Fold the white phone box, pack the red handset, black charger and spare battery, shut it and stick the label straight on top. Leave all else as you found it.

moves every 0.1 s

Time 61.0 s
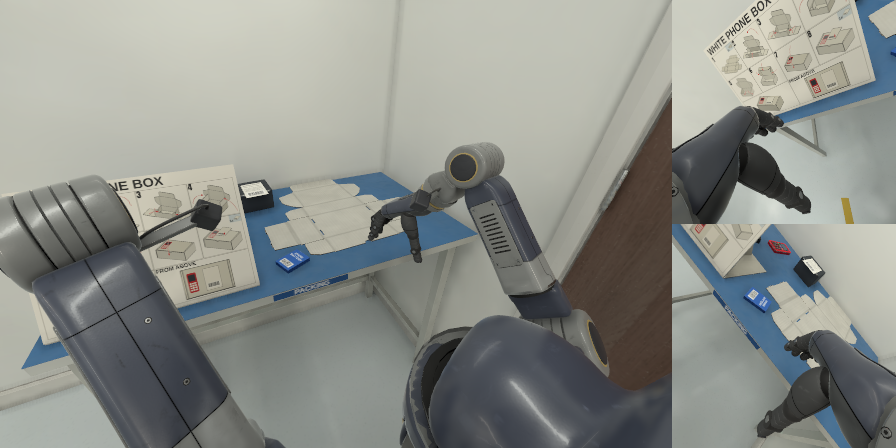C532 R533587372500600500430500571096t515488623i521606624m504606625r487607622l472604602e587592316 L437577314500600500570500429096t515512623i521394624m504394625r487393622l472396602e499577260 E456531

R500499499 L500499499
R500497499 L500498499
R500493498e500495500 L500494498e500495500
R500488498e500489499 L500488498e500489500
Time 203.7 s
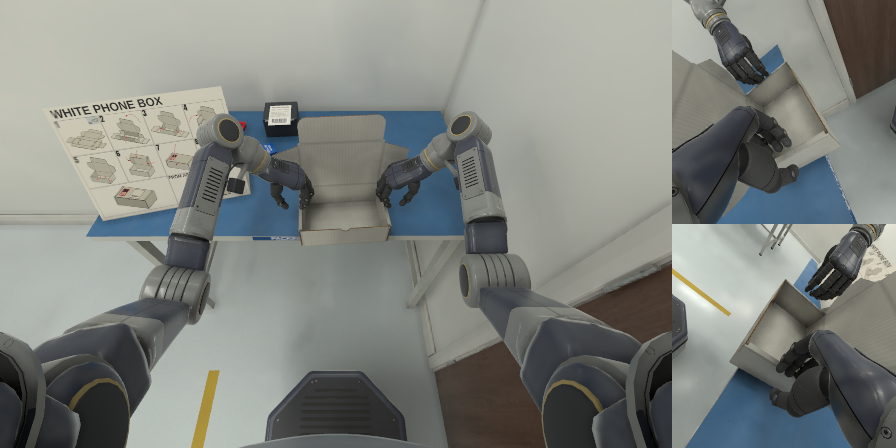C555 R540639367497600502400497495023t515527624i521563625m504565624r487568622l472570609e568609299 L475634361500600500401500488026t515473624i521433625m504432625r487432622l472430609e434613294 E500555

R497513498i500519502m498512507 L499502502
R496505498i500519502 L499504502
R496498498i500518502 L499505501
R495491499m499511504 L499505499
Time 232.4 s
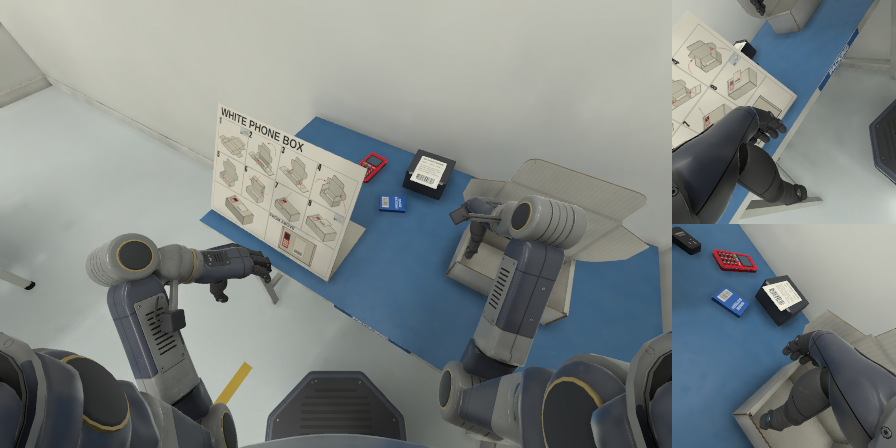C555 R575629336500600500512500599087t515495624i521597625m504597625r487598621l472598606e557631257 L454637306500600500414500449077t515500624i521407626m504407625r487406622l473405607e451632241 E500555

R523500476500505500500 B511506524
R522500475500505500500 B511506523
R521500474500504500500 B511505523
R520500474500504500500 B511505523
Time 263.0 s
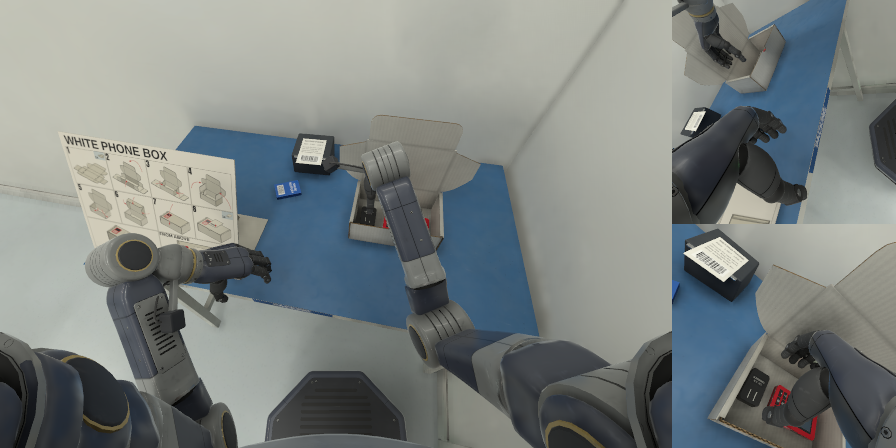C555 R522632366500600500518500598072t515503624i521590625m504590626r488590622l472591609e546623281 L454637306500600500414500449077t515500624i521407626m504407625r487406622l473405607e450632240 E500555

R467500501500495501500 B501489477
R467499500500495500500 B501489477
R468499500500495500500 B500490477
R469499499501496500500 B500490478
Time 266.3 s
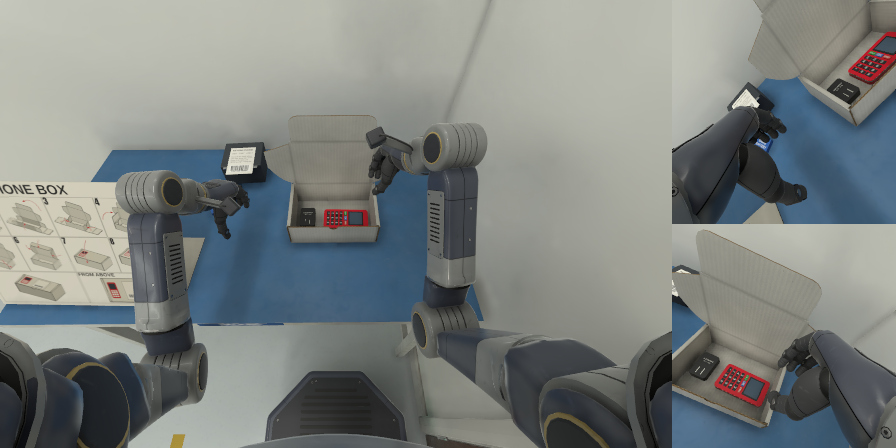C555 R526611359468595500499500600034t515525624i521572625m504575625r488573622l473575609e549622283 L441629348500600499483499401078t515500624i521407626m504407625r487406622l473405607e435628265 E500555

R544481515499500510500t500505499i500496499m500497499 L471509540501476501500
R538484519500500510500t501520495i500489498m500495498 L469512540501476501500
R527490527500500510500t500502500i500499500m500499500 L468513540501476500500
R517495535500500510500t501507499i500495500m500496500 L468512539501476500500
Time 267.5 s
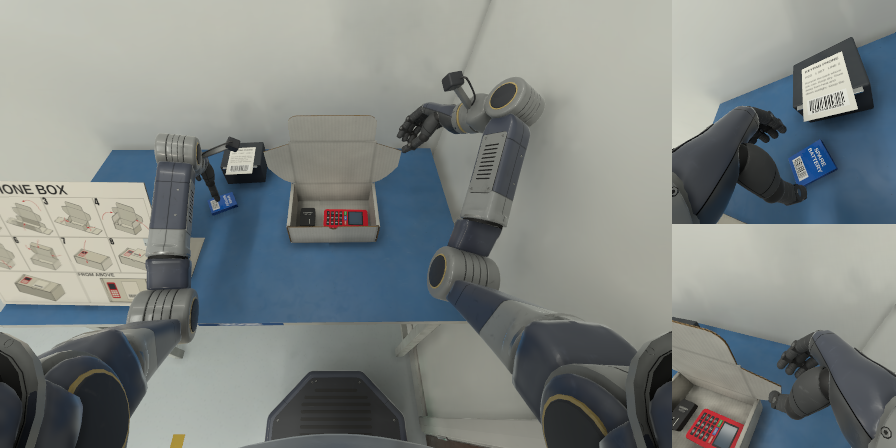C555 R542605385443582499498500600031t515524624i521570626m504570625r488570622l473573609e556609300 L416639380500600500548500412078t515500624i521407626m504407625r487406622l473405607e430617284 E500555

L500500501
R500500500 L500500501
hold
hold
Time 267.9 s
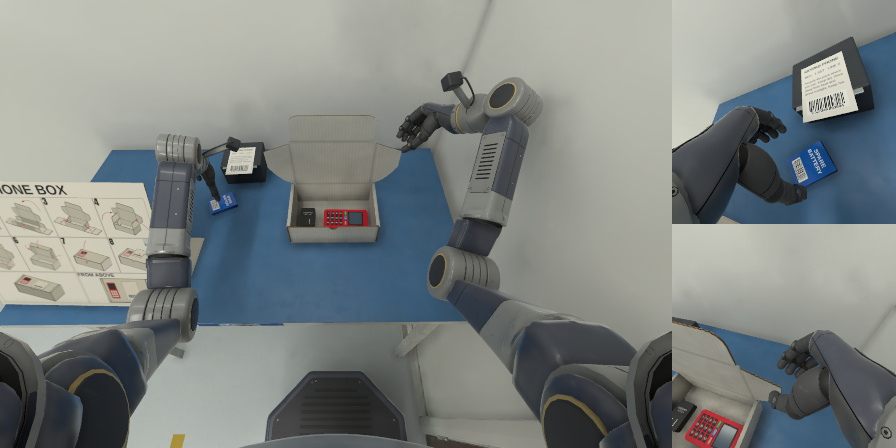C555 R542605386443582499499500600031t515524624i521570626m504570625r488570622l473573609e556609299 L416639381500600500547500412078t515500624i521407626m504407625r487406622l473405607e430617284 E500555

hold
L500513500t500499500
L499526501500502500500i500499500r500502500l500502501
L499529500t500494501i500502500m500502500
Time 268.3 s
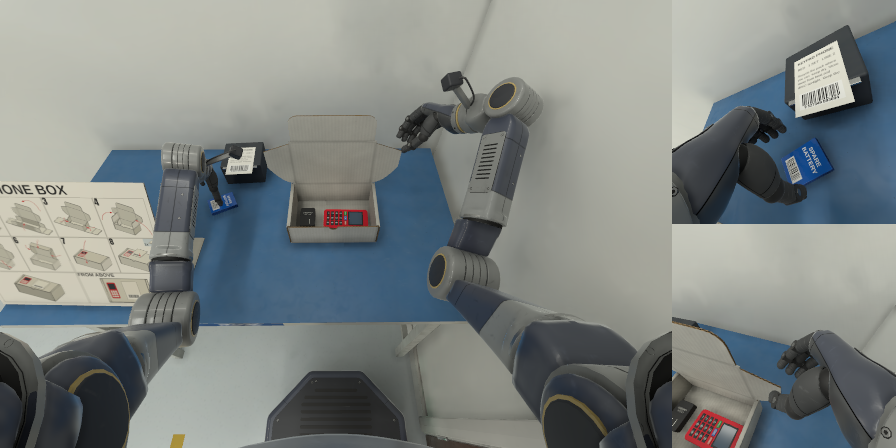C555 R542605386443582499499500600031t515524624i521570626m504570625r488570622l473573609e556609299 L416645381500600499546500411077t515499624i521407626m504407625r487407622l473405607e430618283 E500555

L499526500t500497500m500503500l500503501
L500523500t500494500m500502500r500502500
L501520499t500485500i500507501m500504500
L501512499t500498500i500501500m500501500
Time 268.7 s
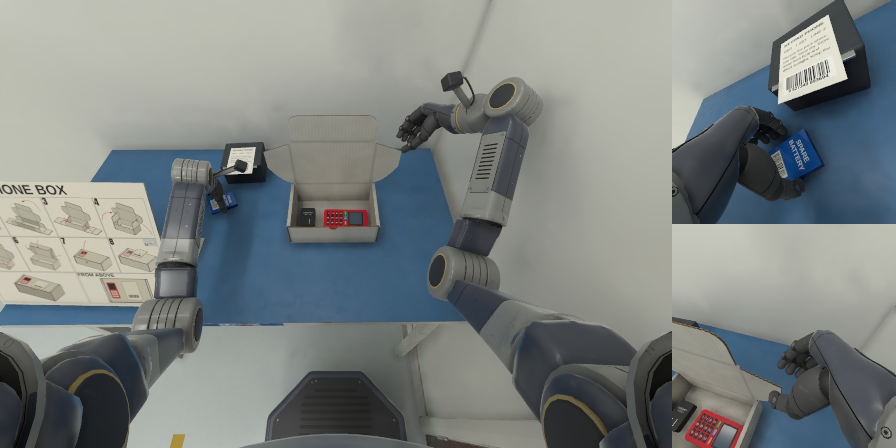C555 R542605386443582499499500600031t515524624i521570626m504570625r488570622l473573609e556609299 L416657381500600499546500411063t515489625i521412626m504411625r488409622l473409608e432620281 E500555

Lt500504500i500501500m500501500
Li500498499
Lt500498499i500501499m500504500r500503500l500507501
Lt500497500i500504500m500505500r500504500l500508501
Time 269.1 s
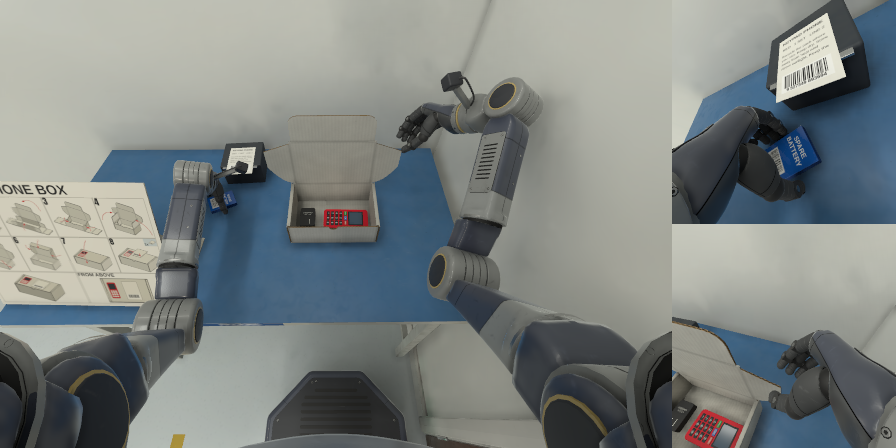C555 R542605386443582499499500600031t515524624i521570626m504570625r488570622l473573609e556609299 L416657382499600500546500411065t515492624i521412625m504411625r488411622l473412609e432620281 E500555

Lt500496500i500505500r500504500l500507501
L500500498t500495500i500506500m500505500r500505500l500505500
Lt500496500i500505500m500505500r500505500l500505500
Li500505500m500505500r500505500
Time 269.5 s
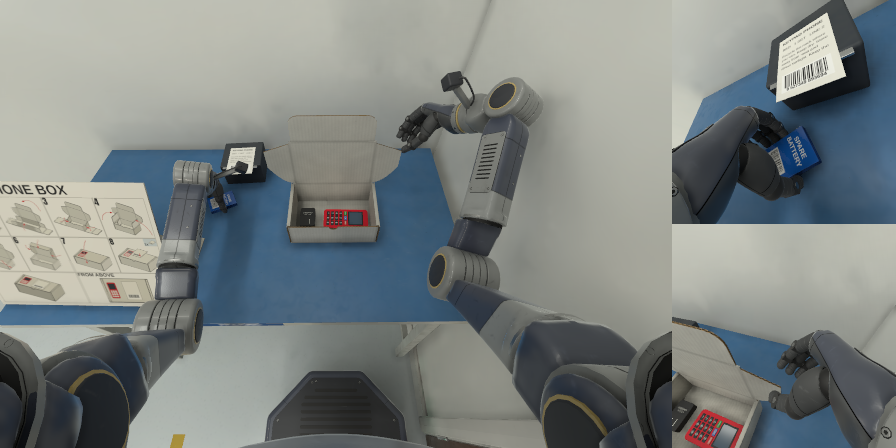C555 R542605386443582499499500600031t515524624i521570626m504570625r488570622l473573609e556609299 L416657382500600500546500411056t515488624i521418625m504417625r488417622l473420609e432620281 E500555

Lt500496500i500505500m500505500r500505500l499505500
Li500505500m500505500r500505500l499505500
Lt500501500i500505500m500499500r500505500l500505500
Lt500492500i500503500m500501500r500501500l500499500
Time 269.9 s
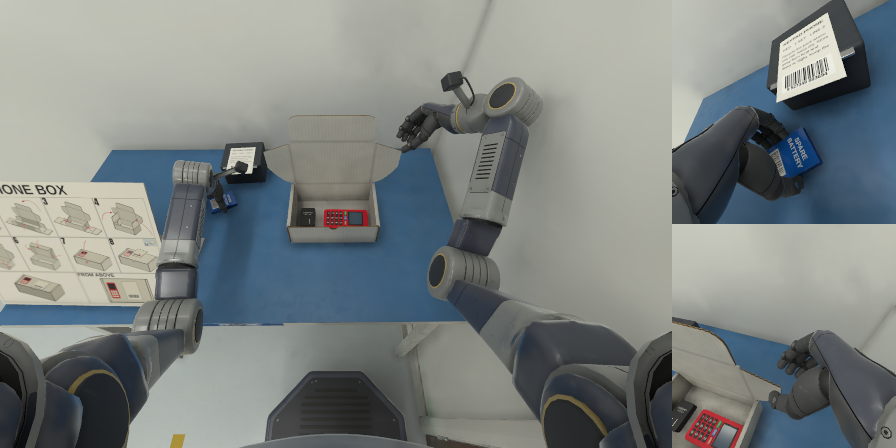C555 R542605386443582499499500600031t515524624i521570626m504570625r488570622l473573609e556609299 L416657382500600500546500411054t516489625i521420625m504419625r487421622l472426609e432620281 E500555

Lt501475496i500511499m500505499r500503499
Lt502460490i499518497m500510498r500505499
Lt503459487i499522495m500511497
L500500499t502459487i499524495m500514497l500501500
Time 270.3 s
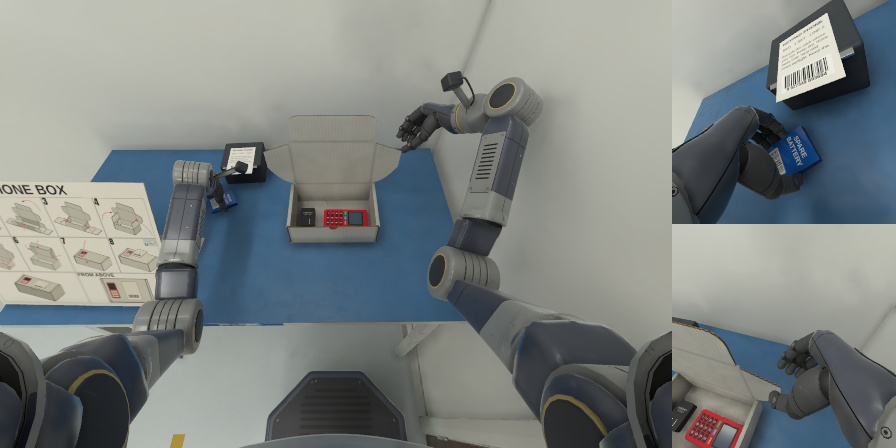C555 R542605386443582499499500600031t515524624i521570626m504570625r488570622l473573609e556609299 L416657382500600500546500411050t516485624i521420625m504420625r487420622l472423609e432620281 E500555

L500497499i500525495l500502500
L500490499m501514497r501506499
L500481500
L500477500
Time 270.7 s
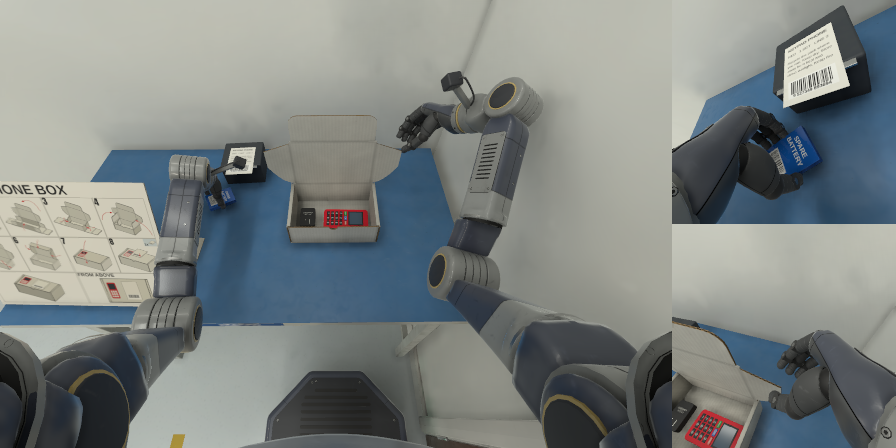C555 R542605386443582499499500600031t515524624i521570626m504570625r488570622l473573609e556609299 L416652381500600500546500411050t516485625i521420625m504420625r488420622l472425609e431620281 E500555

L500479499
L500487499
hold
hold
hold
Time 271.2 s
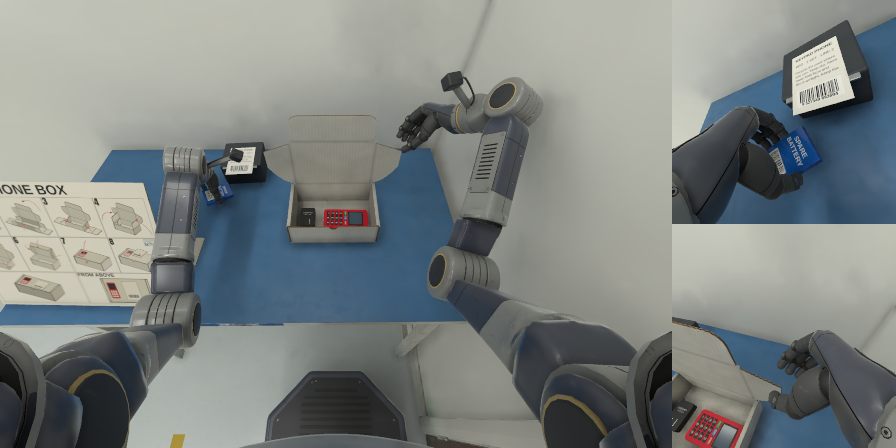C555 R542605386443582499499500600031t515524624i521570626m504570625r488570622l473573609e556609299 L416647381500600500546500411050t516485625i521420625m504420625r488420622l472425609e431619283 E500555

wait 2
L501498498
hold
L500498498
Lt501459486
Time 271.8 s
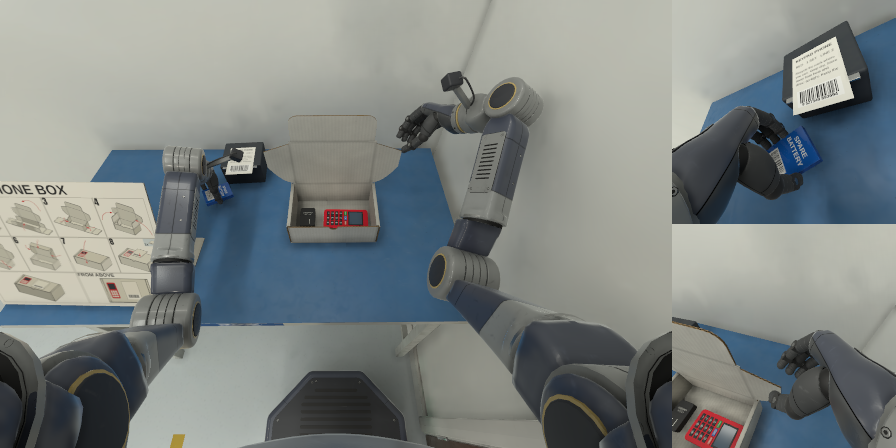C555 R542605386443582499499500600031t515524624i521570626m504570625r488570622l473573609e556609299 L416647381500600500546500411050t516485625i521420625m504420625r488420622l472425609e431619283 E500555

L500499499
hold
L508491492500504500500
L523478479500510500500
L534470470500514500500
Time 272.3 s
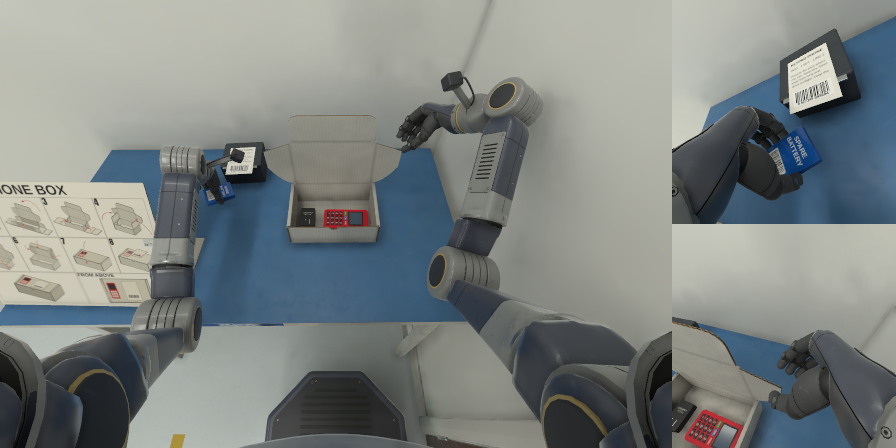C555 R542605385443582499499500600031t515524624i521570626m504570625r488570622l473573609e556609299 L418644379500600500542500409050t516485624i521420625m504420625r488420622l472425609e432620280 E500555

L538469469500515500500
L542475473500514500500
L547483479499513499500e504503496
L551491484499512499500
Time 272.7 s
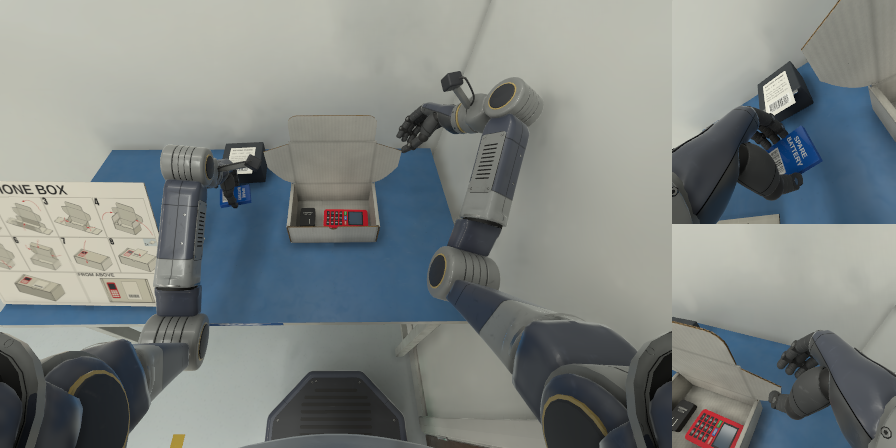C555 R542605386443582499498500600031t515524624i521570626m504570625r488570622l473573609e556609300 L438632366500600500520500402050t516485624i521420625m504420625r488420622l472425609e434623276 E500555

L555496488499511500500
L558498491500510500500t500459487
L558498494500508500500
L558500496500506500500
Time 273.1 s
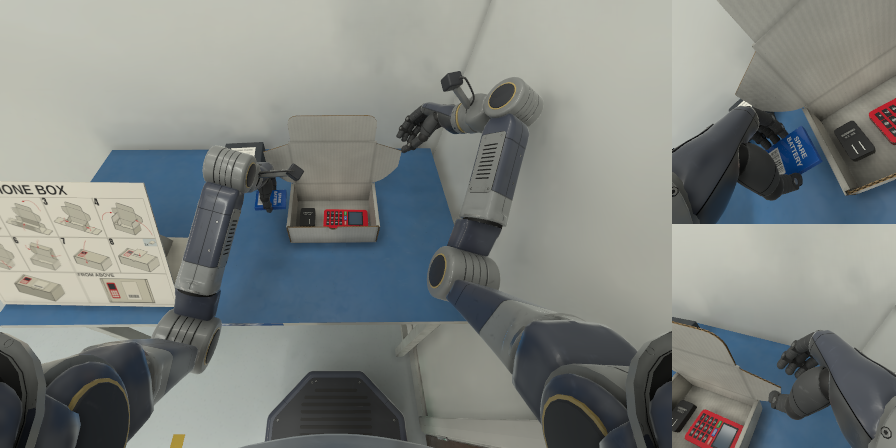C555 R542605386443582499499500600031t515524624i521570626m504570625r488570622l473573609e556609299 L460631363500600500506500400050t516485624i521420625m504420625r488420622l472425609e439624277 E500555

L557500499500504500500
L558500501
L557499503
L556500502500500499500e519486522
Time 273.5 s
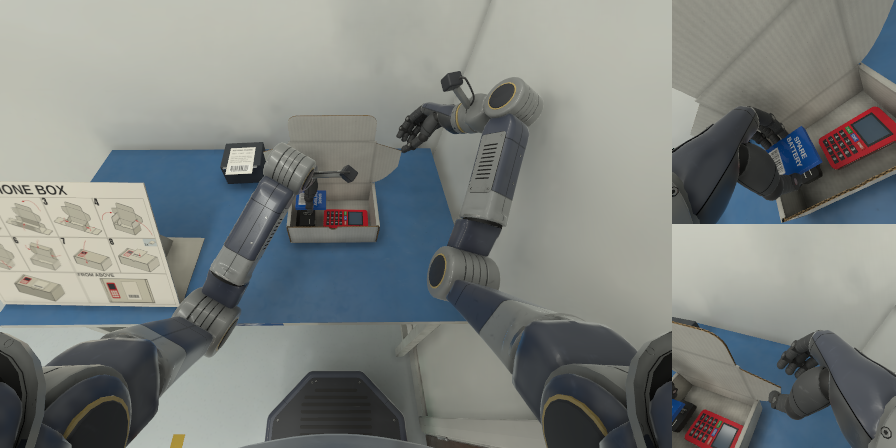C555 R542605386443582499499500600031t515524624i521570626m504570625r488570622l473573609e555609299 L485632363499600500501500400050t515485624i521420625m504420625r488420622l472425609e447620285 E500555

L554501502
L543509502
L526521502
L511529501
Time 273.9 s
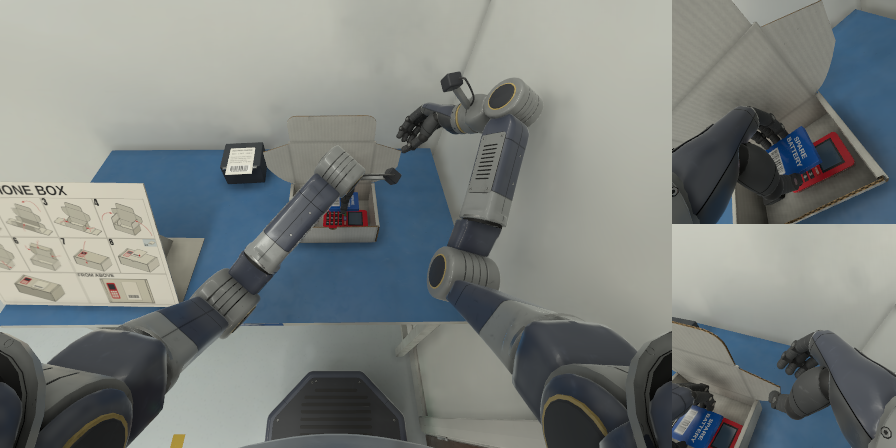C555 R542605386443582499499500600031t515524624i521570626m504570625r488570622l473573609e555609299 L507636365500600499502499400050t515485624i521420625m504420625r488420622l472425609e454616290 E500555

L502532501
L499530500
L499523499
L499514499t500478496i500512498m500507499r500503500
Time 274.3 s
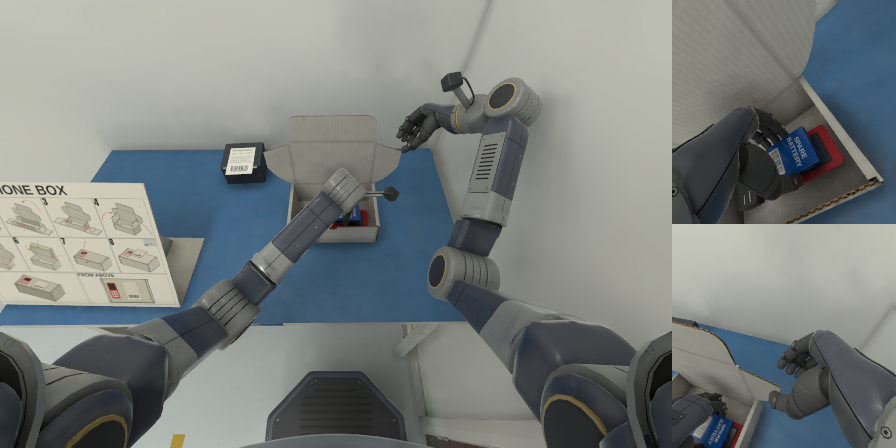C555 R542605386443582499499500600031t515524624i521570626m504570625r488570622l473573609e555609299 L508649365500600499501499400050t515485624i521420625m504420625r488420622l472425609e454619286 E500555

L499506499t501500500i500501500m500501500r500501500
Lt500501500i500498500m500499500r500498500l500498500
Lt500502500i500497500m500497500r500497500l500497500
Lt500502500i500496500m500496500r500495500l500495500
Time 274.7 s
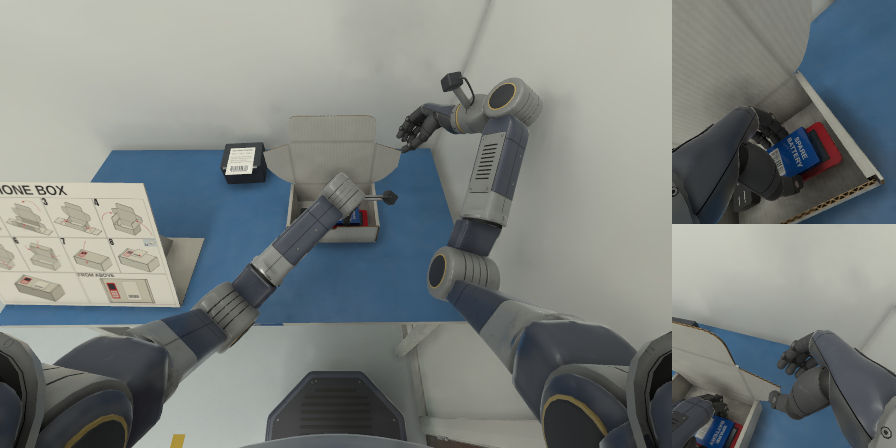C555 R542605386443582499499500600031t515524624i521570626m504570625r488570622l473573609e555609299 L508651365500600500501500400055t515488625i521418625m504418625r487418622l472423609e453620285 E500555

L500499499t500509499i500492500m500492500r500492500l500489500
Lt500508499m500493500r500494500l500489500
Lt500504500i500497500m500497500r500498500
Li500501500m500501500
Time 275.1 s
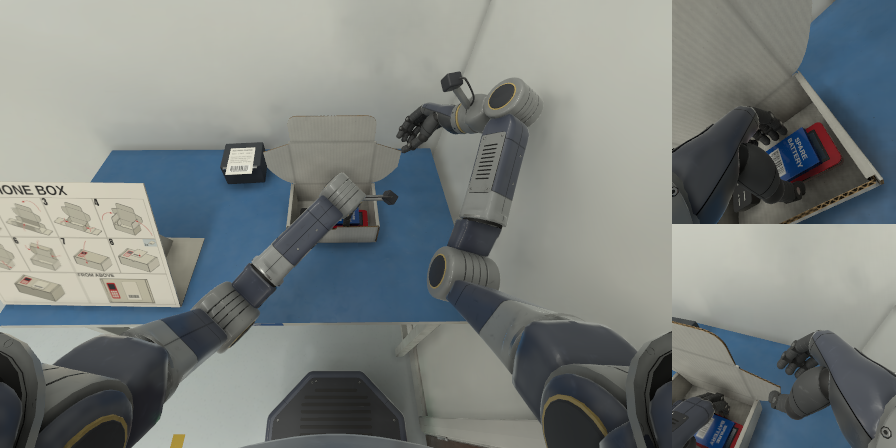C555 R542605386443582499499500600031t515524624i521570626m504570625r488570622l473573609e555609299 L508651365500600500501500400069t515495624i521411625m504411625r487411622l472411609e453620285 E500555

hold
Lt500499500
Lt500499500
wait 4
L499499499
hold
hold
L499479498
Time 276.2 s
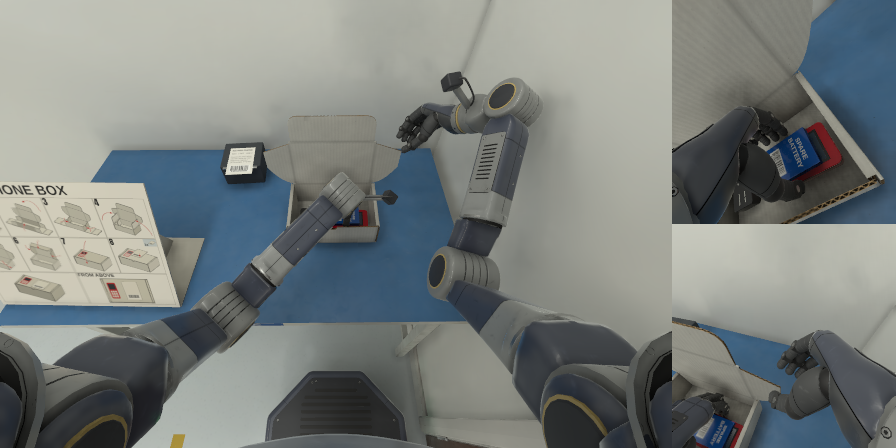C555 R542605386443582499499500600031t515524624i521570626m504570625r488570622l473573609e555609299 L508650365500600499502499400066t515494624i521413626m504413625r487412622l472411609e453620285 E500555

L498459497t500498500i500503500m500502500r500502500l500502500
L496451496501500500500t500494500
L491452493502500500500t500497500m500503500r500503500
L479454491504500500500t500495500i500505500m500505500r500505500l500504500e491496507
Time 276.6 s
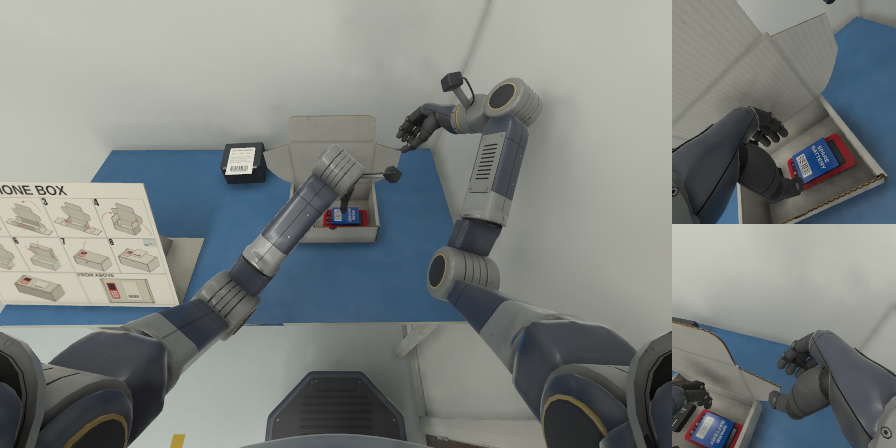C555 R542605386443582499499500600031t515524624i521570626m504570625r488570622l473573609e555609299 L505629363500600502502502400059t515490624i521415626m504415625r488415622l473413609e454617289 E500555

L469457488506500501500t500492500i500509500m500509500r500509500l500509500e485499502
L468456488506500501500t500489500i500512500m500512500r500512500l500511500
L472454490507500500500t500495500i500502500m500501500r500506500l500505500
L482451494507500500500t501483497i499508499m500505499r500505500l500505500
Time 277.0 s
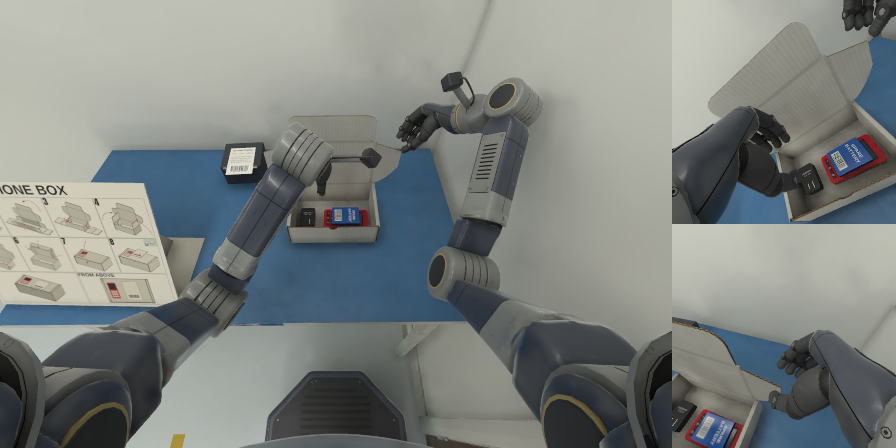C555 R542605386443582499498500600031t515524624i521570626m504570625r488570622l473573609e556609299 L493612360500599512502512401041t515481624i521425626m504425625r488426622l473423609e449616290 E500555

L492447499507500500500t500497500i500504500m500504500r500504500l500504500
L498447504507500501500t499498500m500505500
L501450510507500501500t499501501i500501500m500501500
L501461521507500500500t501484496i500509498m500503499
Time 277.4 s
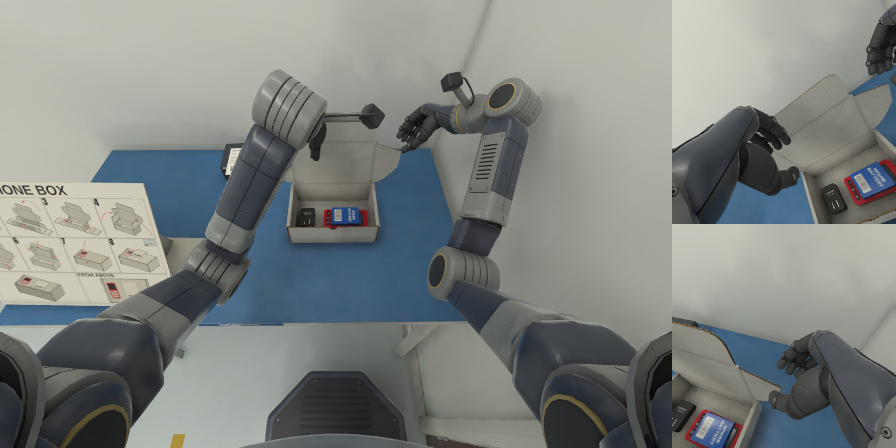C555 R542605386443582499499500600031t515524624i521570626m504570625r488570622l473573609e555609299 L492587363499597524501524403032t515476624i521430625m504428625r488429622l473427609e450607301 E500555

L500473533507500500500t500501500i500501500m500501500
L499485545508500500500i500499500e496484512
L499492548508500500500i500495501
L499497531t500504501
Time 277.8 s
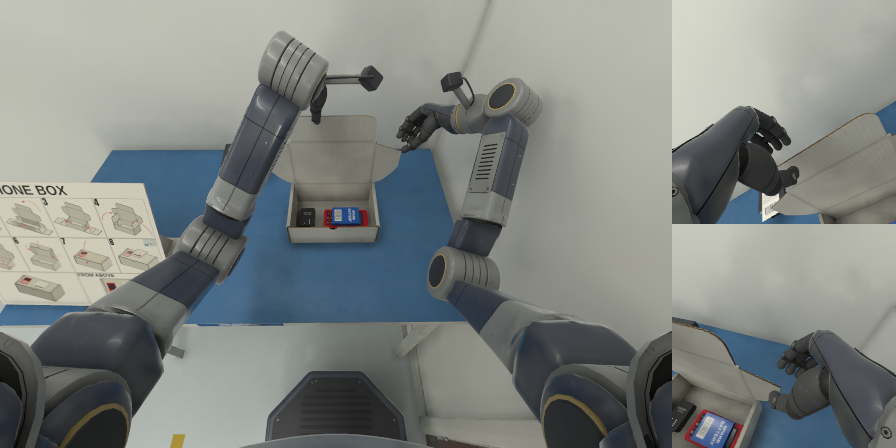C555 R542605386443582499499500600031t515524624i521570626m504570625r488570622l473573609e555609299 L491582381499595532502532405031t515476624i521431625m504429625r488429622l473427609e450599307 E500555

hold
L500500499
hold
L499502499t500497500i500503500m500503500r500502500l500503500
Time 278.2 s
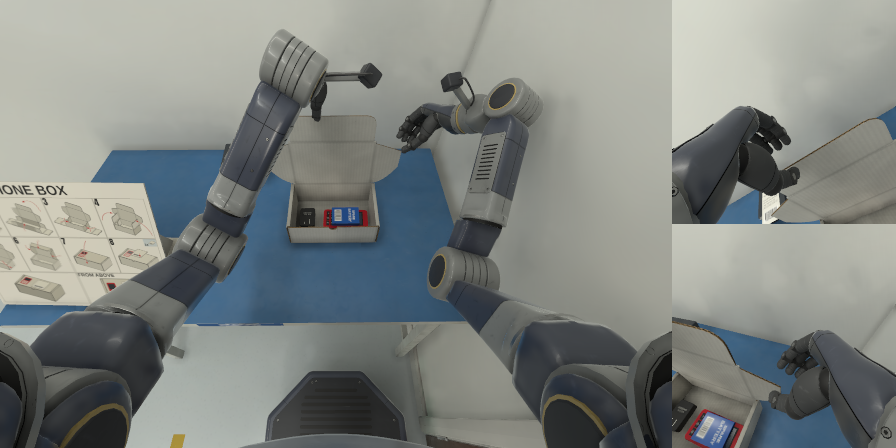C555 R542605386443582499499500600031t515524624i521570626m504570625r488570622l473573609e555609299 L491581383499594534502534406032t515477624i521430625m504429625r488429622l473427609e450598307 E500555

L500509500t500495499m500501500
L500517500t500497500i500503500m500503500r500504500
L499521499t500497500m500501500l500503500
L499519499t500492498i500504499m500503499
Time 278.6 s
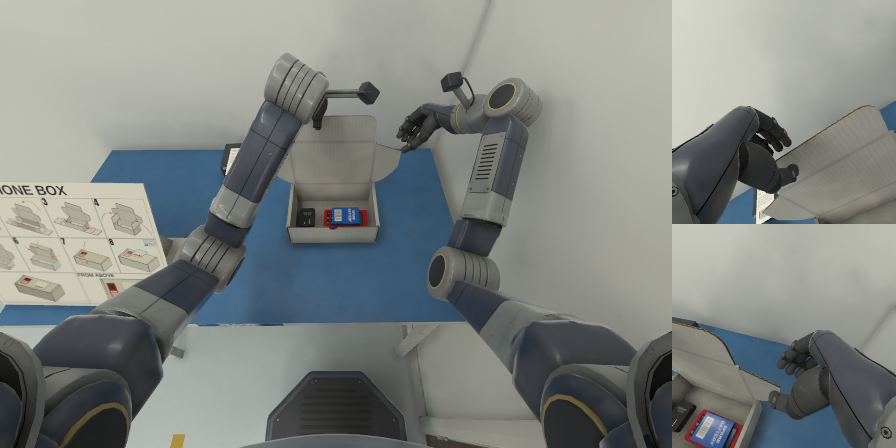C555 R542605386443582499499500600031t515524624i521570626m504570625r488570622l473573609e555609299 L491589384499594534502534406025t515473624i521433625m504432625r488433622l473431609e449602304 E500555

L499511499t500499500i500502500m500501500
L500503499t500493498i500505499m500503499
Lt500502500i500499500m500499500
Lt500495499i500502499m500501500r500505500l500505500
Lt500500502i500502501m500503501r500506500
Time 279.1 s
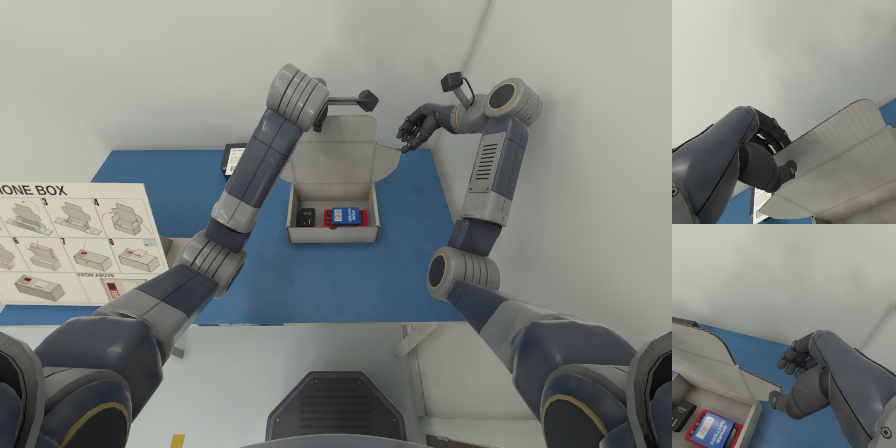C555 R542605386443582499499500600031t515524624i521570626m504570625r488570622l473573609e555609299 L491591384499594534502534406018t515468623i521436625m504434625r488434622l473432609e449604303 E500555

Lt500500502i500502501r500506500l500505500
Lt500500501i500502501m500504500r500506500l500505500
Lt500496500i500505500m500505500r500506500l500505500
Lt500495500i500506500m500505500r500506500l500505500
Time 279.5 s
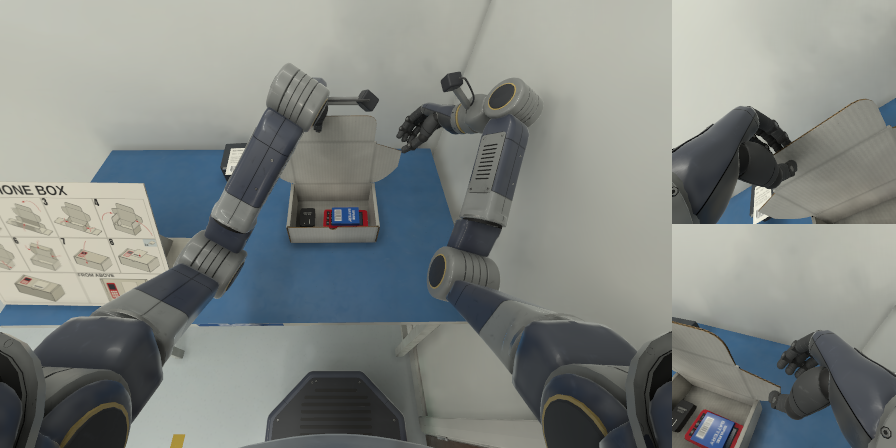C555 R542605386443582499499500600031t515524624i521570626m504570625r488570622l473573609e555609299 L491591384499594534502534406013t515467624i521439626m504438625r488443622l473440609e449604303 E500555

Li500506500m500505500r500506500l500505500
Lt500496500i500506500m500505500l500506500
Lt500499500i500506500m500505500r500502499l500502500
Lm500505500l500499499
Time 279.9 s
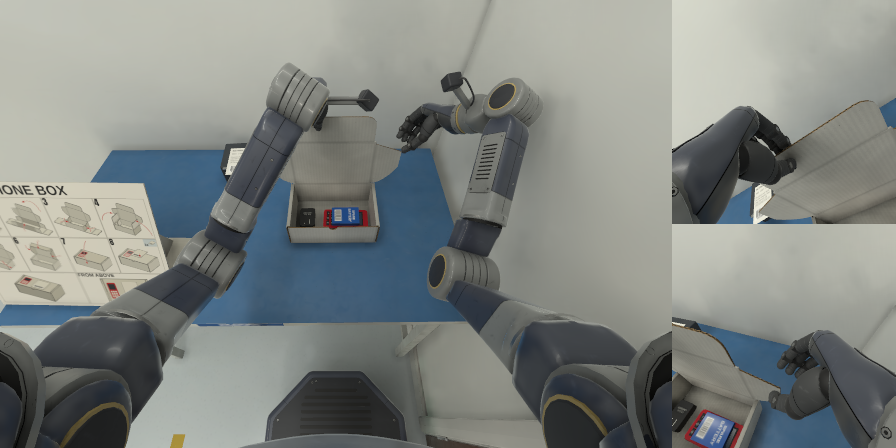C555 R542605386443582499499500600031t515524624i521570626m504570625r488570622l473573609e555609299 L491591384499594534501534406004t515464625i521446626m504444626r487447622l472444610e449604303 E500555

Lt500497499r500502499l500500499
Lt501490497i500504498m500501499r500502499l500501500
Lt501483494i499508496m500501498l500501500
Lt502479492i499510495m500503497r501503499
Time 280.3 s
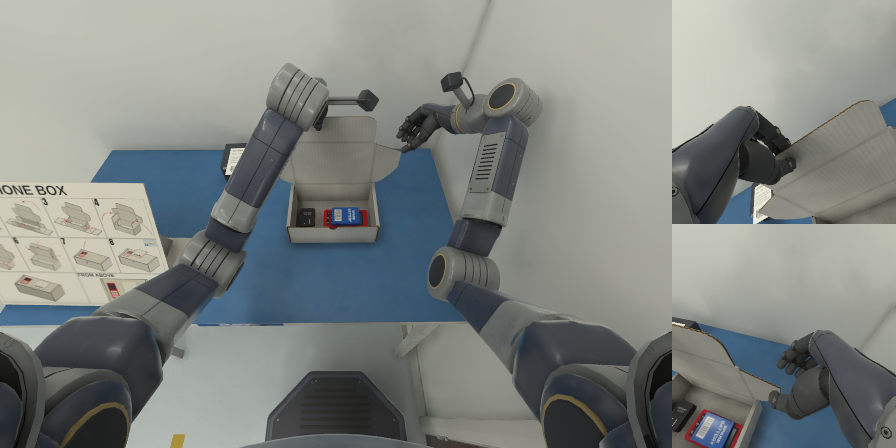C555 R542605386443582499499500600031t515524624i521570626m504570625r488570622l473573609e555609299 L491591384499594534501534406000t515463625i521448626m504447625r487447622l472444609e449604303 E500555

L499500498502500500500m500503498l501502499
L499501491508500500500
L499503484514500500500t502482493r501504498
L499505481516500500500
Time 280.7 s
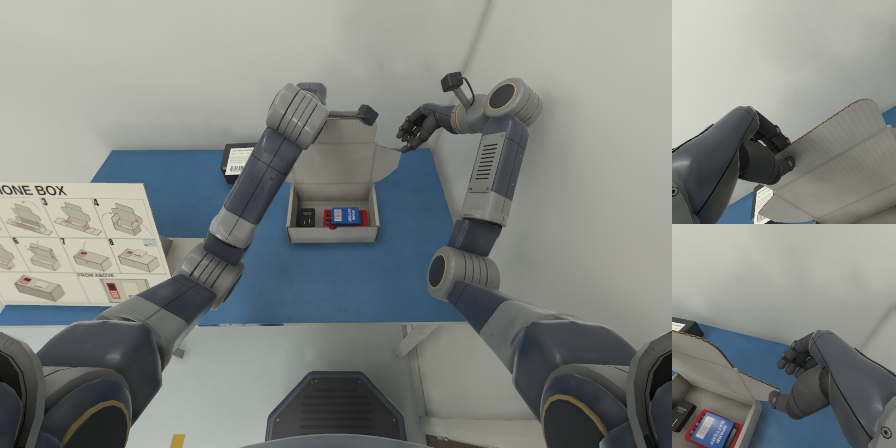C555 R542605385443582499499500600031t515524624i521570626m504570625r488570622l473573609e555609299 L491591382499591541501541409000t515461624i521448625m504447624r488447622l473444609e447610298 E500555

L500506481517499500500
L500509483517499500500
L499511485517500500500
L499514487516500500500
